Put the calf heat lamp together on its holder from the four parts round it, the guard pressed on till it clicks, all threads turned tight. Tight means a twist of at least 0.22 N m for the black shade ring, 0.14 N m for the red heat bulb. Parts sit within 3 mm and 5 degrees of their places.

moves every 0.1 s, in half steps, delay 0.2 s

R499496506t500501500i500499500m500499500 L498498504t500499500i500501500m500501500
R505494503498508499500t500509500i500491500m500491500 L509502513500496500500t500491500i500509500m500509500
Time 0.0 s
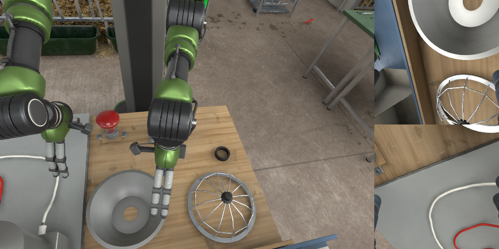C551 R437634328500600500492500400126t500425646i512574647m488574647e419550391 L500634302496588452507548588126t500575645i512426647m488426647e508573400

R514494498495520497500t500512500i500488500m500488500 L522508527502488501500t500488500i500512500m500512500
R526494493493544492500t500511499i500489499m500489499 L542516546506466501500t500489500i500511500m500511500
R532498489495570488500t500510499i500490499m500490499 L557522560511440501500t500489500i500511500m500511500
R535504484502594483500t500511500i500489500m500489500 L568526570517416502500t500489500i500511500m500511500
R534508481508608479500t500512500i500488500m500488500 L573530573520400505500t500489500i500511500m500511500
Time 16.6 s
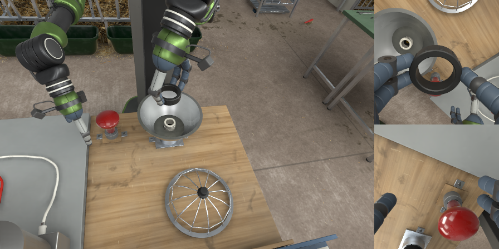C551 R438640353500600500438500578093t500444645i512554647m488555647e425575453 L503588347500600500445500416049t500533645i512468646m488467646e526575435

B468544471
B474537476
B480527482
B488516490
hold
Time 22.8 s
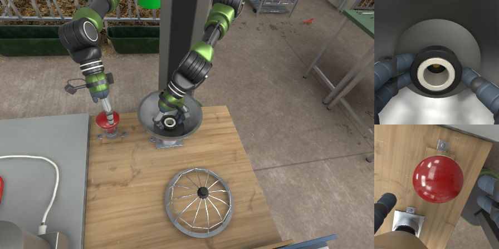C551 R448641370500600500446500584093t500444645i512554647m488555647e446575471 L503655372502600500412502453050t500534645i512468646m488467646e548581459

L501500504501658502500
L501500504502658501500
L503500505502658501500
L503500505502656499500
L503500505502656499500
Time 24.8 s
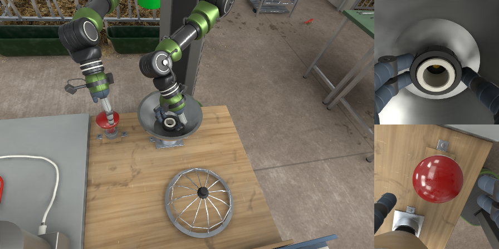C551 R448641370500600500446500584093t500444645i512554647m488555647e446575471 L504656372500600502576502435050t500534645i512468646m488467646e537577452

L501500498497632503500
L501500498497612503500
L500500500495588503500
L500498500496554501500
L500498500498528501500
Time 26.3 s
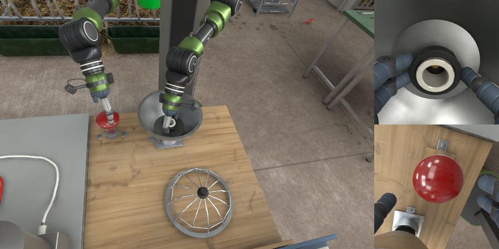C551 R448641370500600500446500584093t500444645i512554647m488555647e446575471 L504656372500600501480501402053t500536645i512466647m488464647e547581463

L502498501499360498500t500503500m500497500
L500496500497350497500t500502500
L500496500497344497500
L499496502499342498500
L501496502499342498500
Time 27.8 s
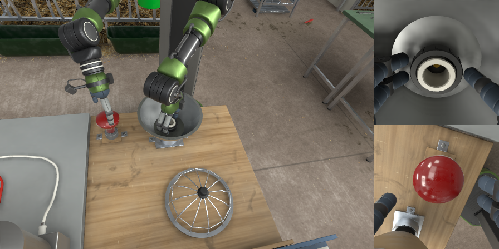C551 R448641370500600500446500584093t500444645i512554647m488555647e446575471 L503656372500600499527501596062t500540645i512461647m488461647e533565428

L501498504502344501500
L499496504500342500500
L499498504500342500500
L499498504499344502500
L499498502499344502500
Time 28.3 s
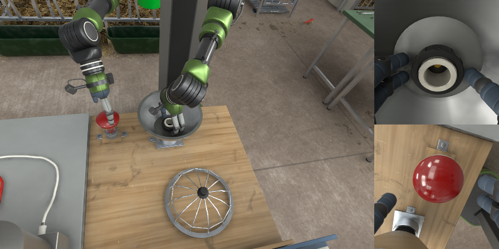C551 R448641370500600500446500584093t500444645i512554647m488555647e446575471 L503656372501600500435501576062t500540645i512461647m488461647e541572437

L499498502499344502500
L499498502498348501500
L499498502498356501500
L499496502496370501500
L498496499496390501500
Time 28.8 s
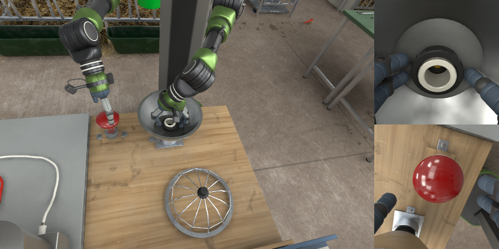C551 R448641370500600500446500584093t500444645i512554647m488555647e446575471 L504656372501600502406502467062t500540645i512461647m488461647e548580458

L498498499496414501500
L498498501498446501500
hold
hold
hold
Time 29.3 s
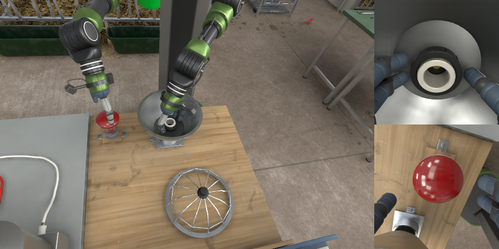C551 R448641370500600500446500584093t500444645i512554647m488555647e446575471 L504656372500600500443500418062t500540645i512461647m488461647e549582463

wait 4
L502500501
hold
L502500501
hold
hold
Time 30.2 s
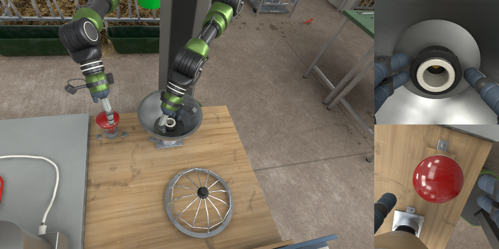C551 R448641370500600500446500584093t500444645i512554647m488555647e446575471 L504656372500600500447500415062t500540645i512461647m488461647e549582463

L499498502500506500500t500495500i500505500m500505500
L499498502500516500500
L499498502500538500500t500495500i500505500m500505500
L501500502500562500500t500495500i500505500m500505500
L501500504500592500500t500498500i500501500m500501500
L499500502500616500500t500494499i500503499m500504499
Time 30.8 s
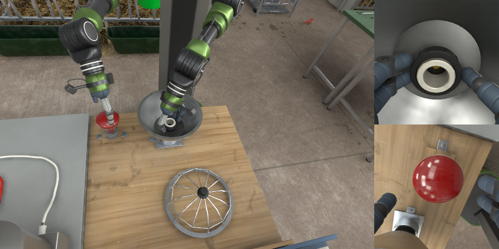C551 R448641370500600500446500584093t500444645i512554647m488555647e446575471 L504656372500600500437500422053t500536645i512466647m488465647e549582463

L499500504500636500500t500490498i500506499m500507499
L499498504499646502500t500488498i500506499m500508499
L501498504501652502500t500488498i500507499m500509499
L500498506501654502500t500488498
L502498507502654501500
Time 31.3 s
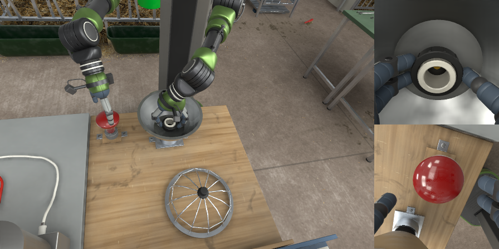C551 R448641370500600500446500584093t500444645i512554647m488555647e446575471 L503656372501600500400501495050t500535645i512469646m488467646e547580454

L502498507502654501500
L505498505502654501500
L505498505504654499500
L507498506502654499500
L507498506503654497500
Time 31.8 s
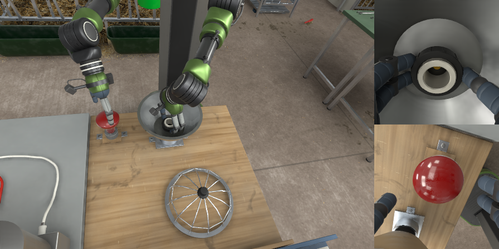C551 R448641370500600500446500584093t500444645i512554647m488555647e446575471 L503656372500600499448501585049t500535645i512469646m488467647e541572436

L507498504501654498500
L507498504501654496500
L508498502501654496500
L508498500499654496500
L508498500499654498500
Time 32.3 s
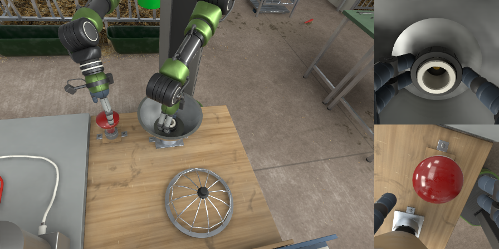C551 R448641370500600500446500584093t500444645i512554647m488555647e446575471 L503656372498600500550501587049t500534645i512469646m488467647e531564428

L509498498499654498500
L507500498499656498500
L505500497497656497500
L505498497496656499500
L503498497496654499500
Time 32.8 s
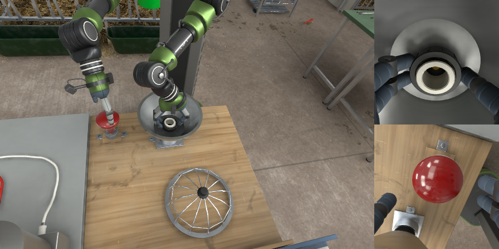C551 R448641370500600500446500584093t500444645i512554647m488555647e446575471 L504656372499600502599501487049t500533645i512468646m488466647e532573442

L503498497496654499500
L501498498496654499500
L501498498496648501500
L500498500496640501500
L500498500498626501500
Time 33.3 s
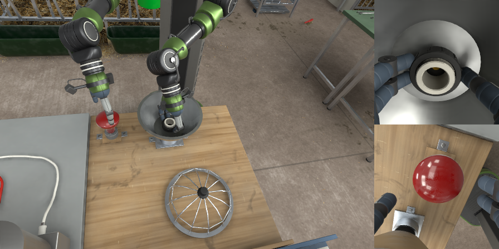C551 R448641370500600500446500584093t500444645i512554647m488555647e446575471 L504656372500600502546502411049t500533645i512468646m488466647e541579456

L500498500498606501500
L500498500498578501500
L500498500496548501500
hold
hold
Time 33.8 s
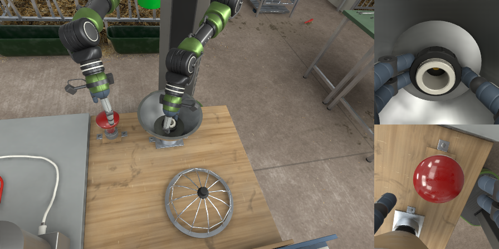C551 R448641370500600500446500584093t500444645i512554647m488555647e446575471 L504656372500600501469501405049t500534645i512468646m488466647e548581463

hold
L499498502500500500500
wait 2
L499498502500498500500t500492499i500507499m500508499
L499498502498494499500t500497500i500503500m500503500
L500498500498476499500t500501500i500499500m500499500
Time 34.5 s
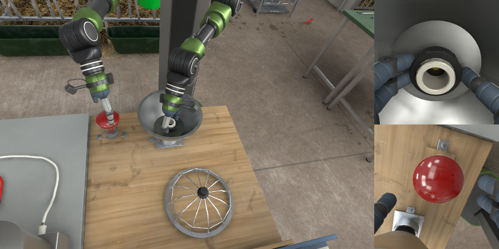C551 R448641370500600500446500584093t500444645i512554647m488555647e446575471 L504656372500600501465501406049t500534645i512468646m488466647e548582463

L502498501498456499500t500502500i500498500m500498500
L501498502500426500500t500503500i500497500m500497500
L501500502500402500500t500504500i500496500m500496500
L501500502500380500500t500504500i500495500
L500498500498364499500
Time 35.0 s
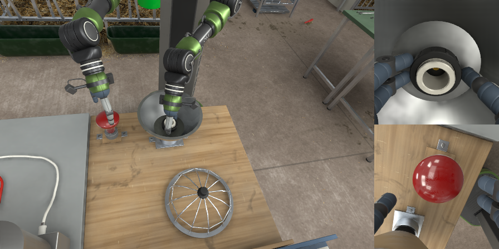C551 R448641370500600500446500584093t500444645i512554647m488555647e446575471 L504656372500600501492501400055t500537645i512465647m488463647e547581463

L500496500498352499500
L500496500497346497500t500501500
L502496501499344498500
L502496501499342498500
L501498502501342498500
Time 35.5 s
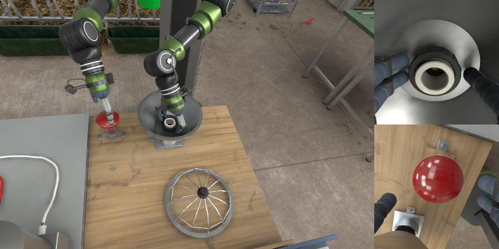C551 R448641370500600500446500584093t500444645i512554647m488555647e446575471 L504657372499600500584501445062t500540645i512461646m488460647e536577450

L501498502501342498500
L501496504502344499500
L503496505502344499500
L503496505502344499500
L503496505502344501500
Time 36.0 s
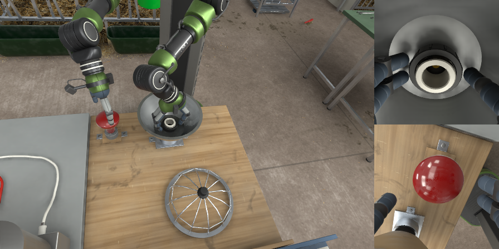C551 R448641370500600500446500584093t500444645i512554647m488555647e446575471 L504657372500600499592501540062t500540645i512461646m488460647e529569436

L501496504502344501500
L501498504502344501500
L501498502502344501500
L501498502502344501500
L501496502500344500500
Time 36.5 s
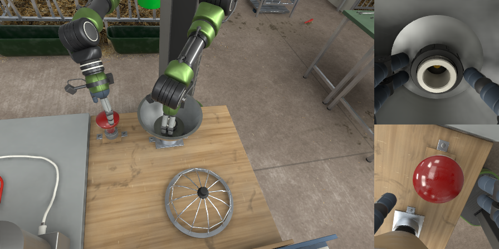C551 R448641370500600500446500584093t500444645i512554647m488555647e446575471 L504657372501600499496501600062t500540645i512461646m488460647e535566428

L499496504499344502500
L499498504499344502500
L499498504499342502500
L499498504499342502500
L499498502499344502500
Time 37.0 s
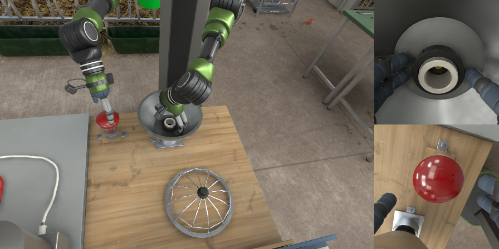C551 R448641370500600500446500584093t500444645i512554647m488555647e446575471 L504657372501600500410501543062t500540645i512461646m488460647e544576443

L499498502498348501500
L500498500498356501500
L499498502498368501500
L498496499496388501500
L498496501496410501500
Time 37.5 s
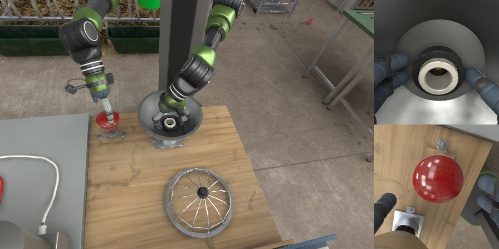C551 R448641370500600500446500584093t500444645i512554647m488555647e446575471 L504657372501600502417502444062t500540645i512461646m488460647e548581460

L498496499498444501500
hold
L500498500500490500500
L499500502
hold
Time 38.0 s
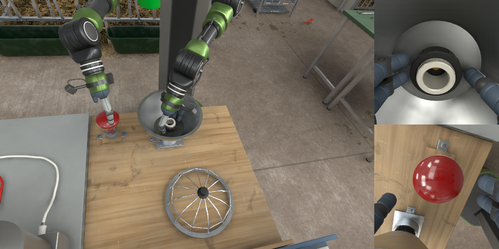C551 R448641370500600500446500584093t500444645i512554647m488555647e446575471 L504656372500600501446500416062t500540645i512461646m488460647e549582463

hold
Lt500499500i500501500m500501500
L499498502498506499500t500495500i500505500m500505500
L499498502498516499500
L501498502500538500500t500495500i500505500m500505500
L501498502500562500500t500495500i500505500m500505500
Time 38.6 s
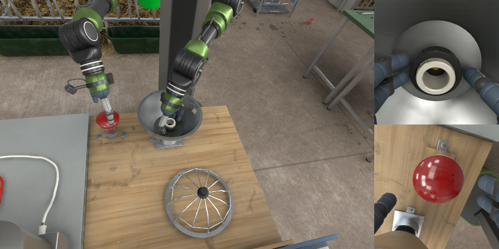C551 R448641370500600500446500584093t500444645i512554647m488555647e446575471 L504656372500600501446501416060t500539645i512462647m488462647e549582463

L501498502500592500500t500498500i500502500m500502500
L499500504500616500500t500494499i500504499m500504499
L499500504499634502500t500489498i500506499m500507499
L499500504501646502500t500488498i500506499
L501498504501652502500t500487498i500507499m500508499
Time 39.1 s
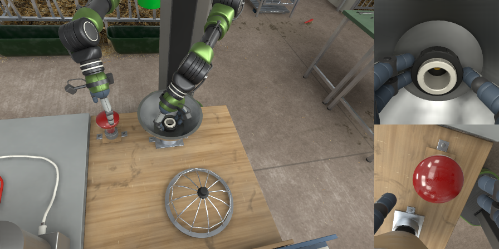C551 R448641370500600500446500584093t500444645i512554647m488555647e446575471 L504657372501600500410501456051t500536645i512468646m488467647e548580457

L501498504501654502500
L503498505502654501500i500507499
L503498505502654501500
L505498505502654499500
L505498505504654499500
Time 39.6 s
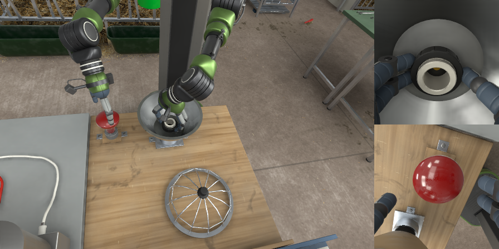C551 R448641370500600500446500584093t500444645i512554647m488555647e446575471 L503657372500600499412501547050t500535645i512468646m488467647e544576443

L505498505502654499500
L507498504502654499500
L507498504501654496500
L507498504501654496500
L508498502501654496500
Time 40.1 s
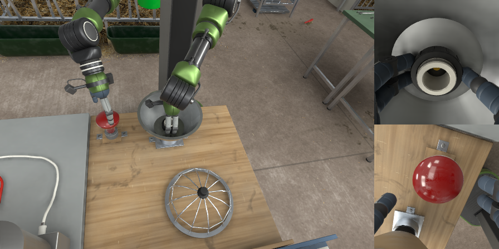C551 R448641370500600500446500584093t500444645i512554647m488555647e446575471 L503657372498600499509501600050t500535645i512468646m488467647e533565427

L508498500501656496500
L508498500499656498500
L507498498499654498500
L507500498499654498500
L505498497499654498500
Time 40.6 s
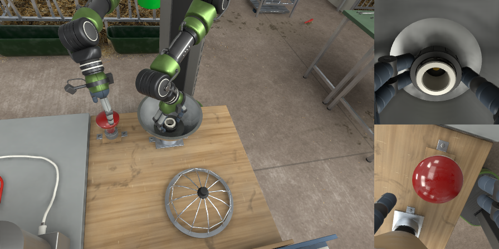C551 R448641370500600500446500584093t500444645i512554647m488555647e446575471 L503657372498600501592501539050t500534645i512467646m488466647e529569436

L505498497496654499500i500509499m500510498
L503498497496654499500
L502498499496654499500
L501498498496654499500
L500500500498648501500
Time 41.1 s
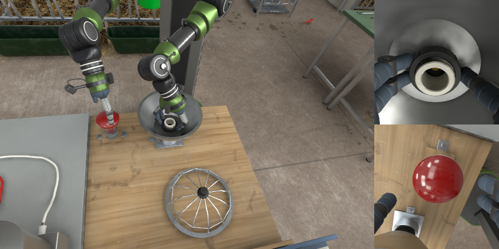C551 R448641370500600500446500584093t500444645i512554647m488555647e446575471 L504657372499600502585502447050t500533645i512467647m488466647e536576449

L500498500498640501500
L500498500498626501500
L500498500496606501500
L500498500496578501500
L502498501498548501500
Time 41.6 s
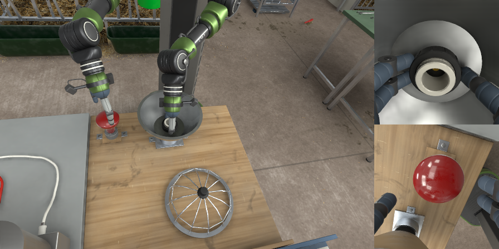C551 R449641370500600500446500584093t500444645i512554647m488555647e446575471 L504657372500600502500502400050t500533645i512467647m488466647e546581461

hold
hold
hold
hold
L501498502498498499500t500491498i500507498m500508498
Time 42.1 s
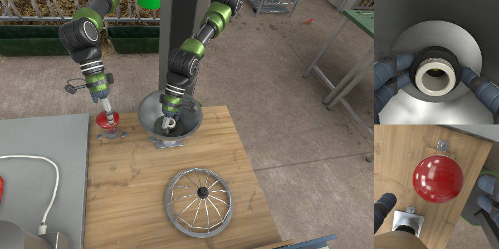C551 R448641370500600500446500584093t500444645i512554647m488555647e446575471 L504657372500600501465501406050t500533645i512467647m488466647e548581463

L501498502498492499500t500497500i500503500m500503500
L501498502498476499500t500501500i500499500m500499500
L501498502500456500500t500502500i500498500m500498500
L501498502500426500500t500503500i500497500m500497500
L499500502500400500500t500504500i500496500m500496500
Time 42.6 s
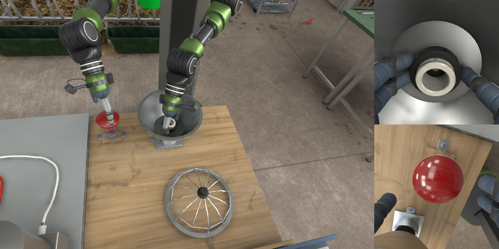C551 R448641370500600500446500584093t500444645i512554647m488555647e446575471 L504657372500600500472500404052t500535646i512466647m488465647e548582463

L502498501500378500500t500505500i500495500
L500498500498362499500t500503500
L501496498498352499500i500498500
L500496500497348497500
L500496500499346498500
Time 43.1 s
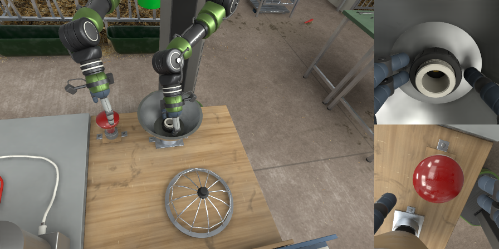C551 R448641370500600500446500584093t500444645i512554647m488555647e446575471 L504657372499600502545502411062t500540646i512461647m488461647e543580459

L501496502499346498500
L501498502501346498500
L501498502501346498500
L501496504502360499500
L503496505502384499500
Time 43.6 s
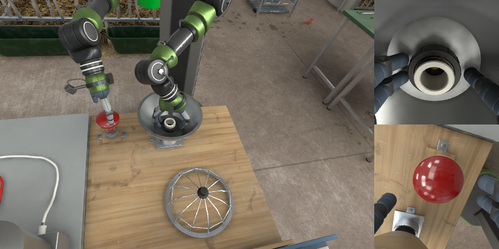C551 R448641370500600500446500584093t500444645i512554647m488555647e446575471 L504657372499600499600501507062t500540646i512461647m488461647e530571439

L503496505502422499500
L503496503502458499500
L501496502500482500500
hold
hold
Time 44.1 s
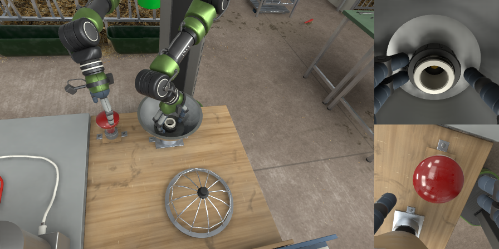C551 R448641370500600500446500584093t500444645i512554647m488555647e446575471 L504657372501600500582499557062t500540646i512461647m488461647e528565431

hold
L501498502500506500500t500495500i500505500m500505500
L501498502500516500500
L501498502500538500500t500495500i500505500m500505500
L501500502500564500500t500495500i500500499m500505500
L501500502500594500500t500498499i500502499m500502499
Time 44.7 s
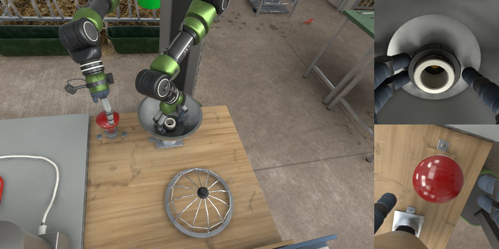C551 R448641370500600500446500584093t500444645i512554647m488555647e446575471 L504657372500600500584500555055t500536646i512464647m488464647e529566432

L501500502500616500500t500494499i500505499m500504499
L501498502500630500500t500491498i500509499m500507498
L501498502500638500500t500491498i500509499m500508499
L501498502500640500500t500490498i500511499m500509499
L503498503498638499500
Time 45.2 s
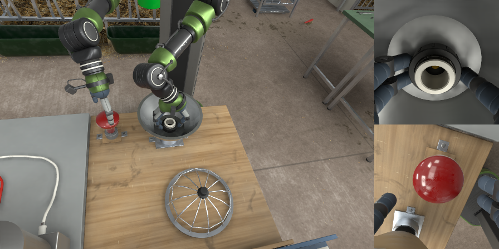C551 R448641370500600500446500584093t500444645i512554647m488555647e446575471 L504657372499600501600501498050t500533645i512465646m488466646e531571440

L503498503498622499500t500490498
L503498503498606499500
L503498503498592499500
L505498504498586501500
L505498504498584501500
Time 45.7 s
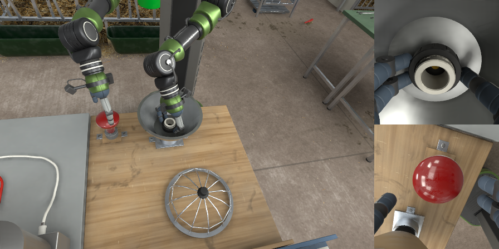C551 R448641370500600500446500584093t500444645i512554647m488555647e446575471 L503657372500600501560501420049t500533645i512465647m488467647e539579454

L504498501498580501500
L504496501498560499500
hold
hold
L500498500i500507499m500511498
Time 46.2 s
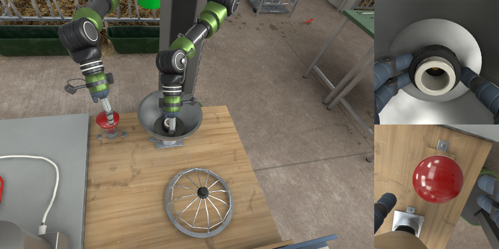C551 R448641370500600500446500584093t500444645i512554647m488555647e446575471 L504657372501600501507501400049t500533645i512467647m488466647e546581462

hold
hold
R501516504t500504500i500498500m500498500 L499496502t500495499i500503499m500506499
R501532504t500514500i500490500m500490500 L499490502t500499500i500501500m500500501
R500550506t500505500i500496500m500496500 L499472502t500502500i500499500m500498500
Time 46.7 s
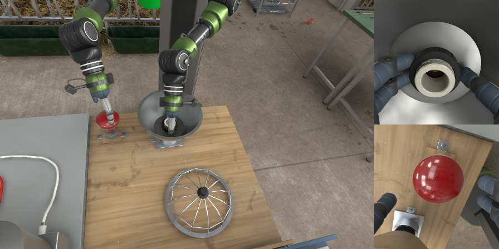C551 R448641370500600500446500584093t500444645i512554647m488555647e446575471 L504657372501600500504500400049t500533645i512467647m488466647e546581462

R501554504t500498500i500501500m500500499 L499450502t500503500i500497500m500498500
R501552504t500494500m500503500 L502428501t500504500i500496500m500497499
R501542504 L507416496t500506500i500494500m500496500
R501528504 L523402471500498500500m500497500
L543396441502496501500
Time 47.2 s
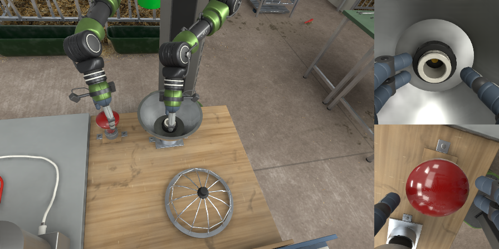C551 R448651371500600500446500584087t500448646i512552647m488552647e446575469 L504648371500600500503500400058t500538645i512463647m488462647e547581463

L564400412502494501500i500499500
R500500500 L578414391500492500500
L587430379500492500500
L591442372
L594452368500494500500
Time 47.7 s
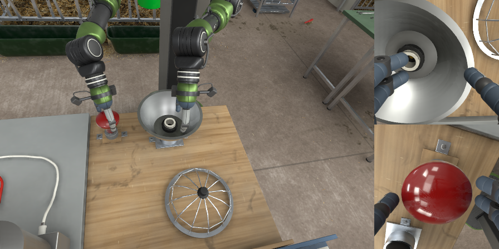C551 R449653371500600500446500584088t500447646i512552647m488552647e446574469 L514630357500600500507500400063t500541645i512460647m488460647e546580456

L597458367
L597466367
L597474367498498499500
L594484370
L590492378
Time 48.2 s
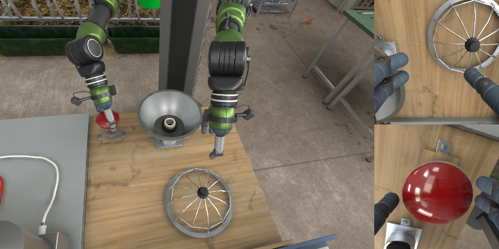C551 R449653371500600500446500584088t500447646i512552647m488552647e446574469 L533622330500600501510501400063t500541645i512460647m488460647e547572434

L573504400498498501500
L553512428
L530512460498498499500
L513506485498498499500
hold
